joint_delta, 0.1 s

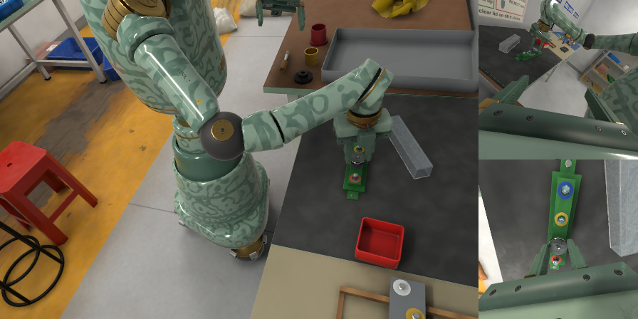R joints 50 44 -45 85 97 -118 -31, 508 -336 48, -1 -1 -100, 99 13 -1, 35. L joints 54 62 -75 132 121 -24 147, 334 48 200, 7 -96 -28, -94 -16 31, 110. Torso joints 345. Base. Camera 398 -884 682, -20 64 -74, 98 10 -18

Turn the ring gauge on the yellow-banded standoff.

R482490530503493486219490 L497500501499502500497500 T501 B500500500
